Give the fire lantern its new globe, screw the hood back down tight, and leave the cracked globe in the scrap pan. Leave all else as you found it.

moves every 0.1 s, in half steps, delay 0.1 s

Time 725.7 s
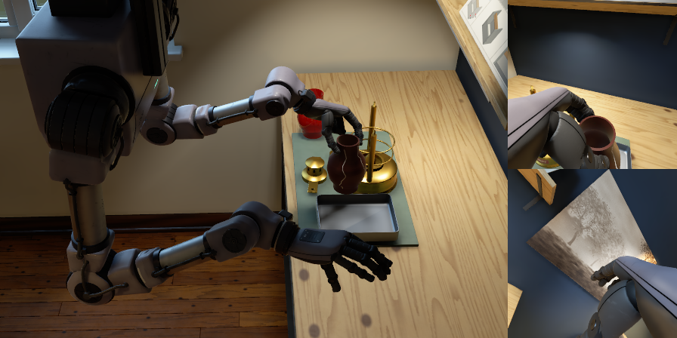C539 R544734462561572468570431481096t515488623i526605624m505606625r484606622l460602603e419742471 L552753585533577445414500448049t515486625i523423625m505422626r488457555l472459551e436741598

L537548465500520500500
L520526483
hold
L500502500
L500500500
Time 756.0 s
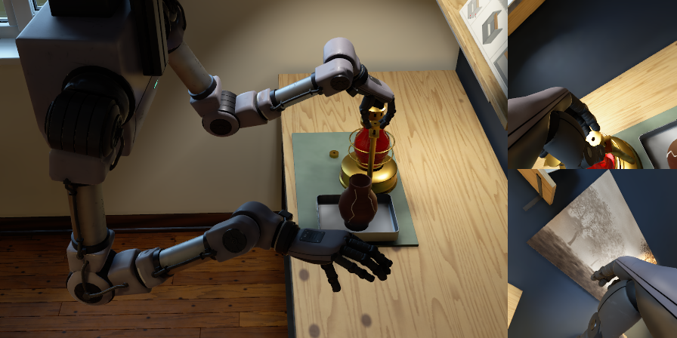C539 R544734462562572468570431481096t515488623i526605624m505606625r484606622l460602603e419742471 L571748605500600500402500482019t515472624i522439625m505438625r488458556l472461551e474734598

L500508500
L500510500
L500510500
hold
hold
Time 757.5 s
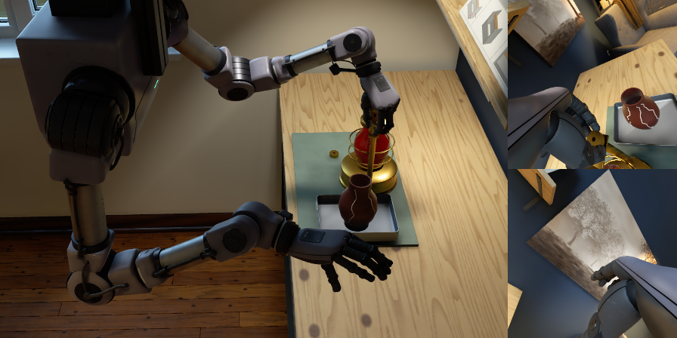C539 R544734462562572468570431481096t515488623i526605624m505606625r484606622l460602603e419742471 L570751605500600500449500586020t516473624i522438625m505438625r488457556l472460551e483722620

L501498504501414502500i500499500m500499500
L501500502500392500500t500501500m500499499
L503500500500384500500t500503500i500498500m500498499
L503500500500384500500i500498500m500498499
L502500499502392499500t499498500i500501500m500502500r501503510l501503508
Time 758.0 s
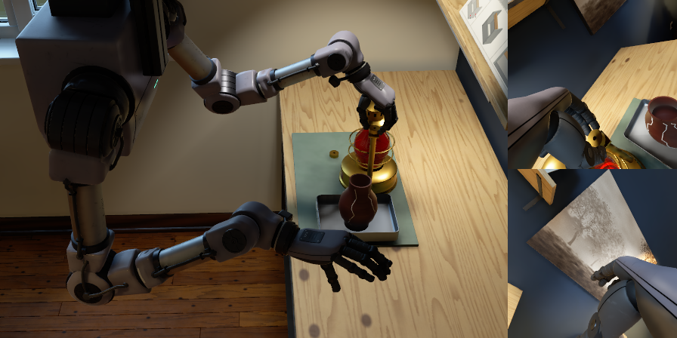C539 R544734462561572468570431481096t515488623i526605624m505606625r484606622l460602603e419742471 L570751605499600500406499533025t516475624i522435625m505434625r488457556l472460551e473730613

L499502498502430499500t499495500i500500501m500505500
Li500499500
L500502503501496502500t500499501i500500499m500500499l500500502
L500500500501506502500t500496499i500504499m500503499
L500500500501544502500t500491497i499507499m500505498r500500498l500499498
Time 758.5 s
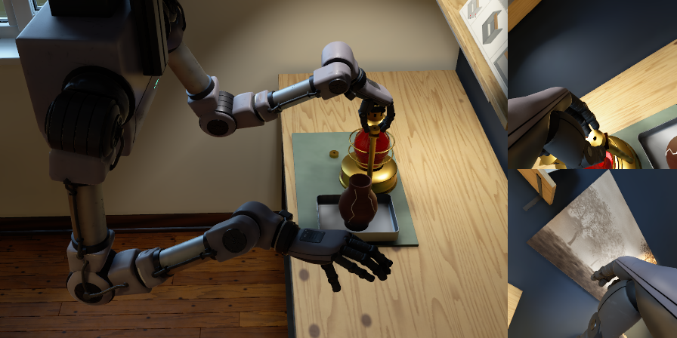C539 R544734462562572468570431481096t515488623i526605624m505606625r484606622l460602603e419742471 L570751605500600499402500483023t515473625i522434625m505436626r489460565l473463559e472735598

L500500500500588500500t501487496i499508498m500507497r500500497l500500497
L500500503500612500500i500505499m500506498r500500497
L498500501500616500500i500505499m500506498r500500497l500500498
L500500503497616500500r500500497l500500498
L500498503497612500500t499491498i500504499m500504499
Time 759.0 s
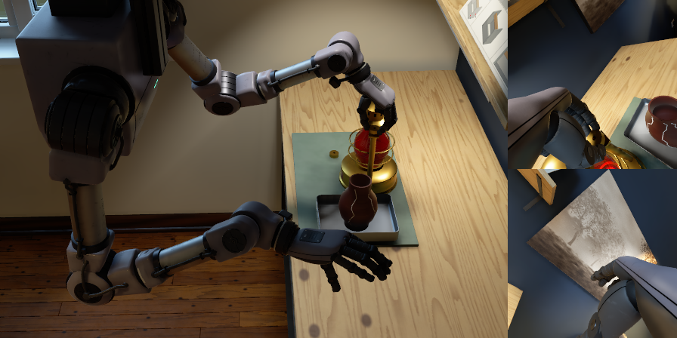C539 R544734462562572468570431481096t515488623i526605624m505606625r484606622l460602603e419742471 L570751605499600501414499551019t516472624i522437625m505437625r489460562l473462556e475728616

L500498503497570500500t500497500i500501500m500501500r500500501l500500501
L501498502499520498500t500501500i500500499m500500499r500500502
L500500500500458500500i500499500m500499500
L500500500500414500500t499501500
L500498500498390501500i500499500m500499500
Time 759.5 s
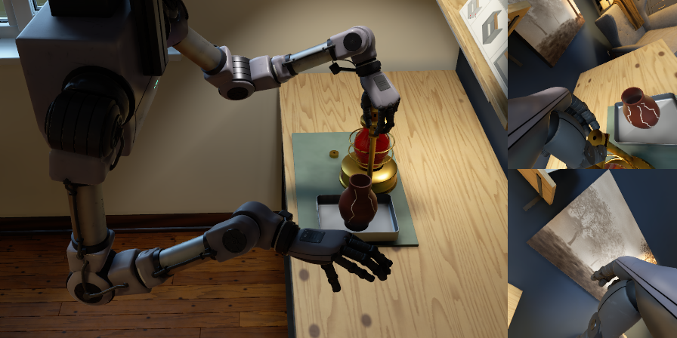C539 R544734462562572468570431481096t515488623i526605624m505606625r484606622l460602603e419742471 L570751605500600501441500581023t517473624i522435625m505435625r489460562l473462556e481723620

L500500500500386500500t500502500i500499500m500498500
L502500499500384500500i500499499m500498499
L502502496502392499500t499498500i500502500m500502500r500500504l500500503
L500502497502430499500t499495500i500505500m500504500
Li500504500
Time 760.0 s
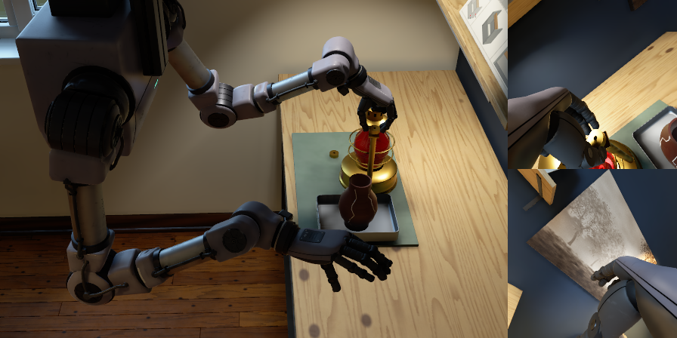C539 R544734462561572468570431481096t515488623i526605624m505606625r484606622l460602603e419742471 L570751605500600499400500495025t516474624i522434625m505434625r489460563l473462557e472734603

L500500503501496502500t500498500i500501500m500501500
L500500500501506502500t501493498i500502499m500502499r500500499l500500499
L500500500501544502500t501490497i500504498m500503498r500500497l500500497
L498500501500588500500t501491498
L500500503500612500500t501490498i500506499m500505499r500500497l500500498
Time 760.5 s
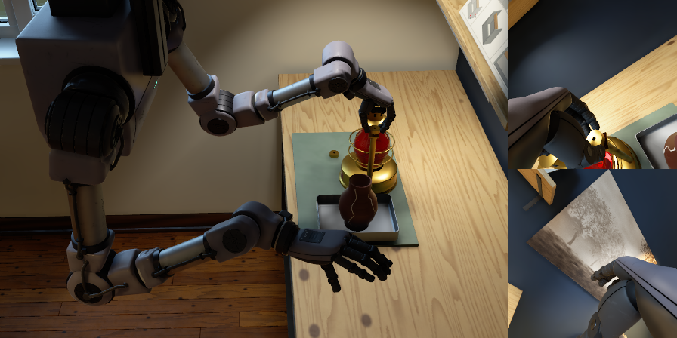C539 R544734462562572468570431481096t515488623i526605624m505606625r484606622l460602603e419742471 L570751605499600500400499494021t515472624i522436625m505436625r489460564l473462558e472734602

L498500501499616498500t500489498i499507499m500505499r500500497l500500498
L498500501499616498500t499488497i499508498m500506498l500500498
L498500501497610500500t499490497i500506498m500504498
L498500501497570500500t500497499i500502499m500502499r500500501l500500501
L500498500498520501500t501501500i500499500m500499500
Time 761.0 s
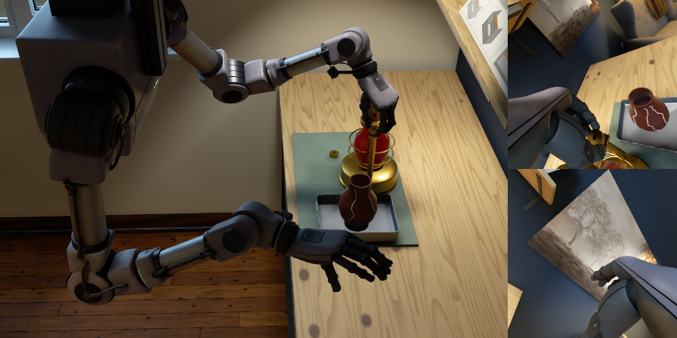C539 R544734462562572468570431481096t515488623i526605624m505606625r484606622l460602603e419742471 L570751605500600501441499581020t516471624i522436625m505436625r489460561l473462554e481723620

L500500500501458502500
L500500500500414500500t500501500i500499500m500499500
L499500498499392498500t500501500i500499500m500499500
L500500497499386498500t500503500i500497500m500497500
L503500498500382500500t500502500
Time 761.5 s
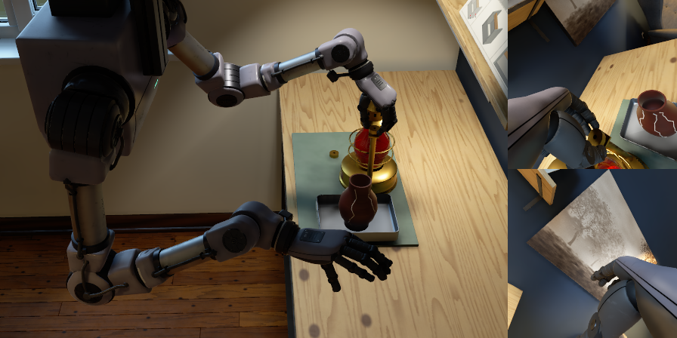C539 R544734462561572468570431481096t515488623i526605624m505606625r484606622l460602603e419742471 L570751606499600500415499552024t516473624i522433625m505434625r489460562l473462556e475728617

L503500498500388500500t499498500i500502500m500502500r500500504l500500504
L500500497502430499500t499495500i499505500m500504500
Lt499499500i499505500m500505500
L501500502503494500500i499506500m500505500r500500501
L501500502501504502500t500495499i500501499m500501499l500500499
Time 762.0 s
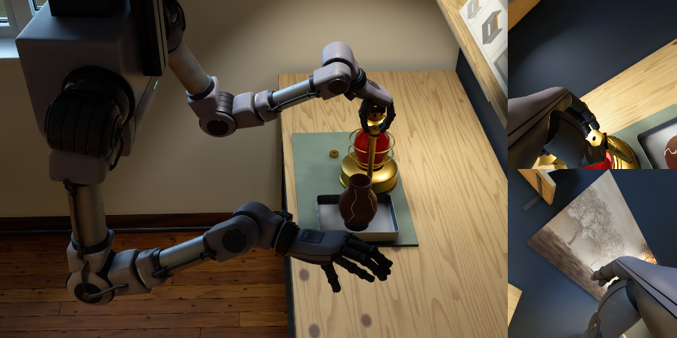C539 R544734462562572468570431481096t515488623i526605624m505606625r484606622l460602603e419742471 L570751605500600499401500483023t515473625i522436626m505436625r489460565l473462560e472735599

L500500500500544500500t500489498i500502499m500501499r500500497l500500497
L498500501500588500500t500487497i500502499m500502499
L498500504500614500500i500503499m500503499r500500497l500500498
L500500503500616500500t500489497i500504499m500505498r500500497l500500498
L500500503499618498500t500488497i500505499l500500498
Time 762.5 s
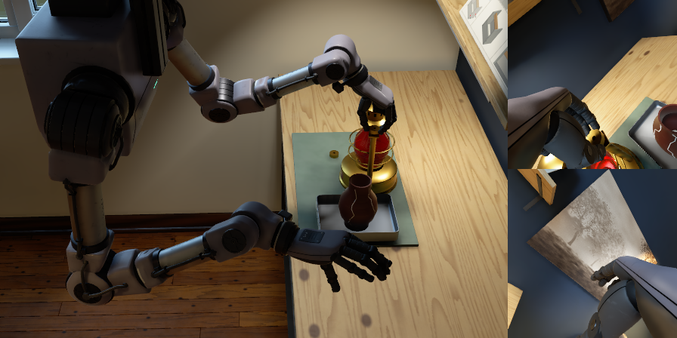C539 R544734462562572468570431481096t515488623i526605624m505606625r484606622l460602603e419742471 L570751605499600501406499533020t516472624i522436625m505436625r489460563l473462557e473731612

L500498503497612500500t500491498i500504499m500504499
L501498502497572500500t500497500i500501500m500501500r500500501l500500501
L503498500497520500500t500501500i500500499m500499500
L500498500498458501500i500499500
L500500500500414500500t499500500i500499500m500499500r500500501
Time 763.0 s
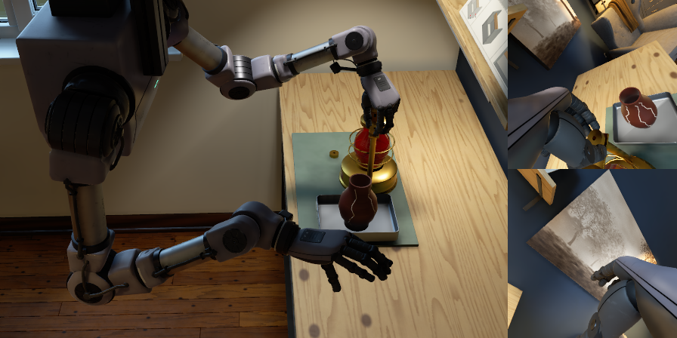C539 R544734462562572468570431481096t515488623i526605624m505606625r484606622l460602603e419742471 L570751605500600500450500586022t517473625i522435625m505436625r489460561l473462556e483722620

L500500497500392500500t499501500i500499500m500499500
L500500497500384500500t500503500i500498500m500498500
L503500500500382500500t500502500i500498500m500498500
L502500499502390499500t499496500i500502500m500502500r500500504l500500503
L500502497502432499500t499494500i500505500m500505500
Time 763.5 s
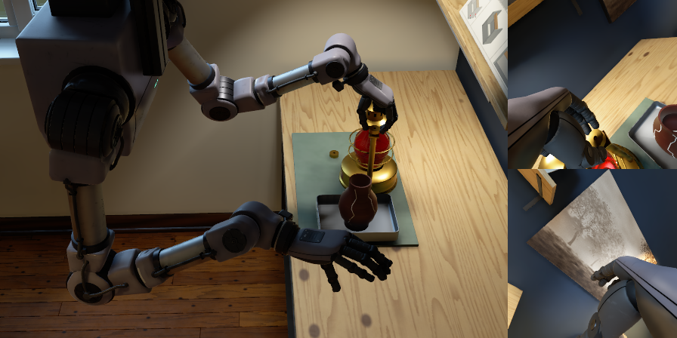C539 R544734462561572468570431481096t515488623i526605624m505606625r484606622l460602603e419742471 L570751606499600499401499513027t516475625i522432625m505433625r489460562l473462556e472732608

Lt499494500m500505500
Lt500498500m500501500
Lt501493498m500503498r500500499
Lt501488496i500504498m500505497r500500497l500500498
Lt501487496
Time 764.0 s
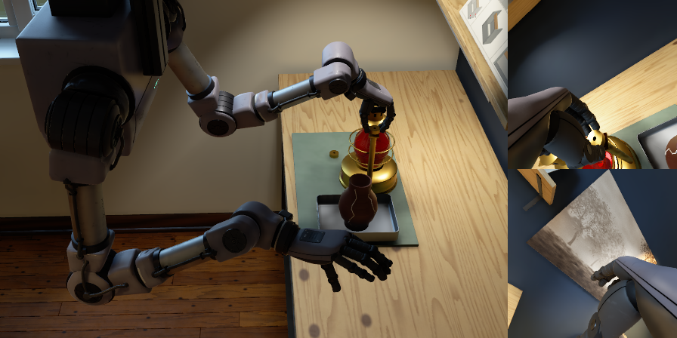C539 R544734462562572468570431481096t515488623i526605624m505606625r484606622l460602603e419742471 L570751605500600499401500483022t515472625i522436626m505435626r489460566l473462559e472735598

L501500502500506500500r500500497l500500497
L501500502500544500500i500505499r500500497
L500500503500588500500r500500497l500500498
L500500503500612500500t501487496m500506498r500500497l500500498
L500500503500616500500r500499497l500500498
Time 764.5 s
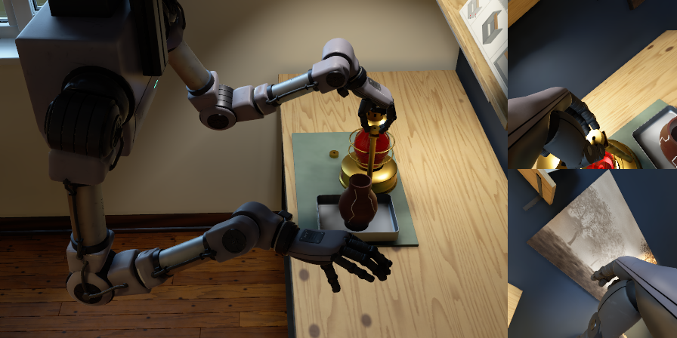C539 R544734462562572468570431481096t515488623i526605624m505606625r484606622l460602603e419742471 L570751605499600500401499514020t516471624i522436625m505436625r489460561l473462556e472733607

L500500503499616498500t499487496r500499497l500499498
L500498503497608500500t499490498i500504499m500504499r500500499
L500498503497572500500t500497500i500501500m500502500r500501501l500500501
L500498500497520500500t500501500i500501500m500500499
L500500500500458500500i500499500m500500499
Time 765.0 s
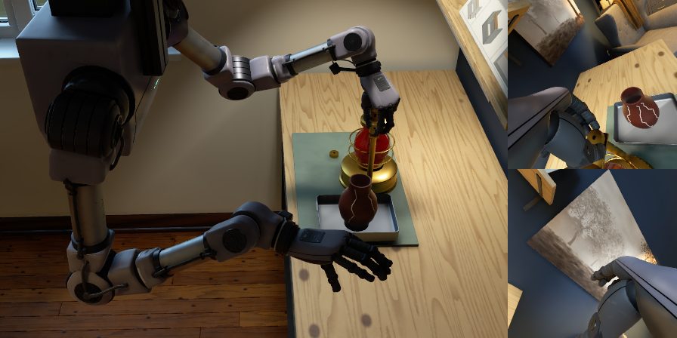C539 R544734462562572468570431481096t515488623i526605624m505606625r484606622l460602603e419742471 L570751606500600500450500586020t517471624i522435625m505435625r488459558l473461553e483722620

L500500500501414502500t499501500m500499500
L502498499500390500500t500501500i500499500m500499500
L502498499499386498500t500502500i500499500m500498500
L503500498499384498500t500502500
L500502497502392499500t499498500i500503500m500501501r500500507l500501505
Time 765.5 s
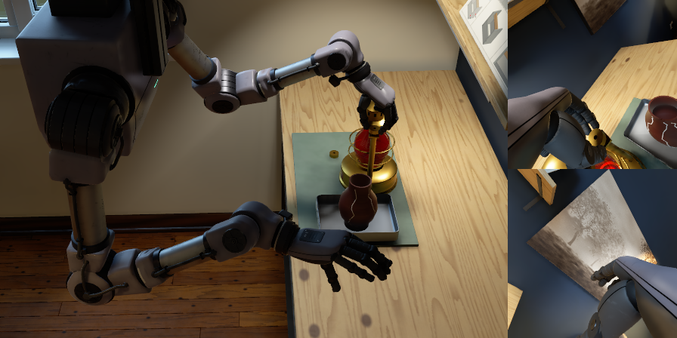C539 R544734462561572468570431481096t515488623i526605624m505606625r484606622l460602603e419742471 L570751606499600499406499533025t516474625i522433626m505433625r489460559l473462555e473730613

L500502497503430500500t499495500i499506500m500504501
Lt499494500i499506500m500505500
Lt500499500i500502500r500500502
L500500500500506500500t501493498i500504499m500502499
L500500500500544500500t501488496i500506497m500503498r500500497l500500498
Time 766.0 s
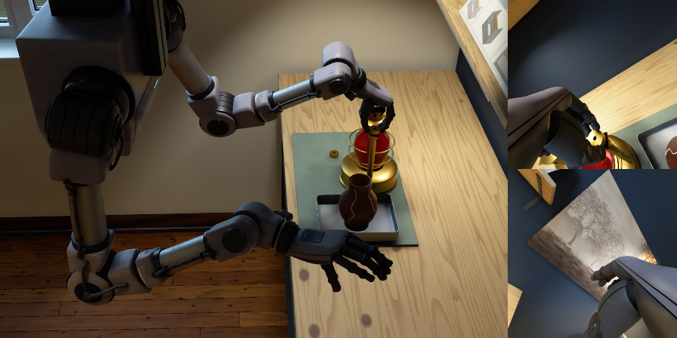C539 R544734462562572468570431481096t515488623i526605624m505606625r484606622l460602603e419742471 L570751605500600500402500483022t515473625i522436626m505436626r489460566l473463559e472735598

L498502501500588500500t501487496
L498500501500614500500t501490497i500505498m500502499r500500497l500500497
L498498501500618500500t501489497i499507498m500503499r500500497
L500498500500620500500t501489497i499508498m500504499l500500498
L500498500497612500500t501491498i499506499m500503499
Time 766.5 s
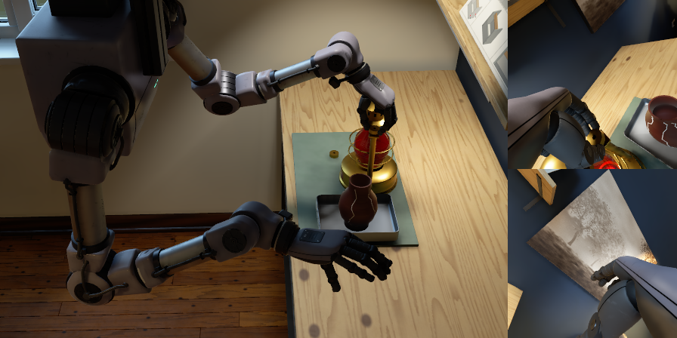C539 R544734462562572468570431481096t515488623i526605624m505606625r484606622l460602603e419742471 L570751605499600501414499551020t515471624i522435625m505436625r489460562l473463556e474728616

L500498500497570500500t500497500i500502500m500501500r500500501l500500501
L500498500497520500500t500501500i500499500m500499500r500500502
L499500498498460501500
L500500500500414500500i500499500m500499500
L499500498500390500500t500501500i500499500m500498500
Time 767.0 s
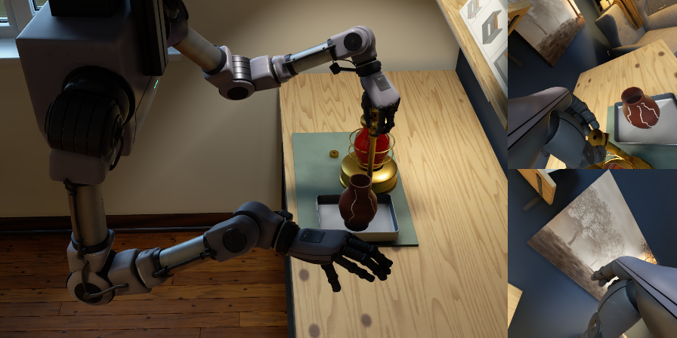C539 R544734462562572468570431481096t515488623i526605624m505606625r484606622l460602603e419742471 L570751606500600500441500581023t515473624i522434626m505435625r489460562l473463557e481723620

L500500497500382500500t500502500i500498500m500497500
L502500499500382500500
L502500499500388497500t500498500i500503499m500502500r500500504l500500503
L500500497502428499500t500495500i499506500m500504500
Lt500498500m500505500
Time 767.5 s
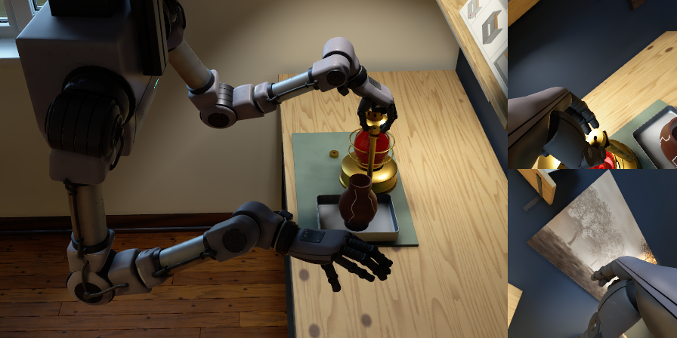C539 R544734462561572468570431481096t515488623i526605624m505606625r484606622l460602603e419742471 L570751606500600499400500495026t515474624i522433625m505433625r489460564l473463558e472734603

Lt500501500i500502500m500499500
L500500503502506499500t500495499i500501499m500501499r500500499
L498502501500544500500t500488497i500503498m500504498r500500497l500500498
L498500501500588500500t500489498i500503499
L500498503500614500500t500493498m500503499r500500497l500500497
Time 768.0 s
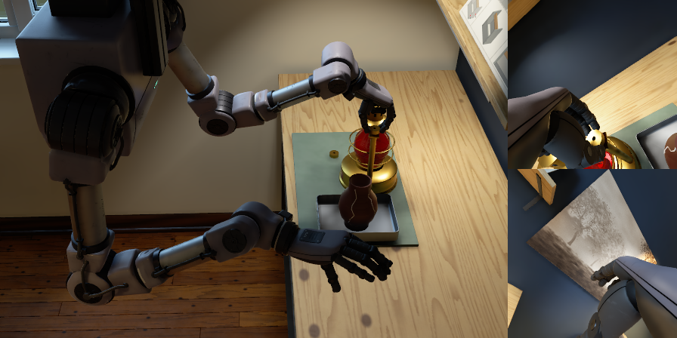C539 R544734461561572468570431481096t515488623i526605624m505606625r484606622l460602603e419742471 L570751605500600500400500494020t515471624i522436625m505436625r489460565l473463559e472734602

L500498503500618500500t500492498r500500497
L500500503500618500500t500491498i500505499m500504499r500500497l500500498
L500498503497608500500t500493498i500504499m500503499
L501498502497570500500t500498500i500501500m500501500r500500501l500500501
L501498502497520500500t500501500i500499500m500499500r500500502
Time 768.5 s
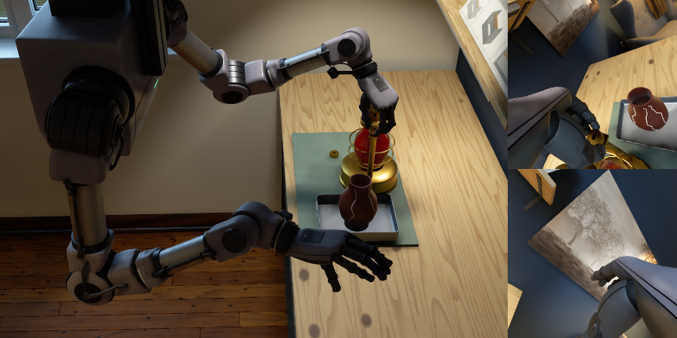C539 R544734462562572468570431481096t515488623i526605624m505606625r484606622l460602603e419742471 L570751605499600501441499581020t516471624i522436625m505436625r489460560l473463556e481723620

L500498500500460500500
L501498502500414500500t499501500i500499500m500499500
L502500499500392500500i500499500m500499500
L502500499499384498500t500502500i500499500m500498500
L502500499499382498500i500499500
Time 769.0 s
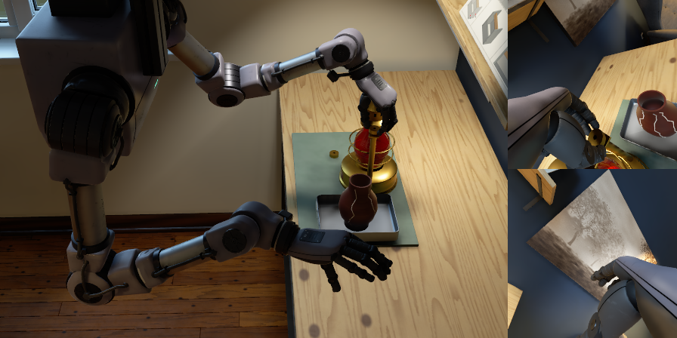C539 R544734462561572468570431481096t515488623i526605624m505606625r484606622l460602603e419742471 L570751606499600500415499553024t516473624i522433626m505434625r489460562l473463557e475728617

L500502497500392500500t499499500i500503500m500502500r500500504l500500503
L500502497503432500500t499499500i499506500m500505500
L500500497503474500500t499500500i499506500
Li500500499m500505500
L498502501501506502500t500494499i500504499m500501499l500500499
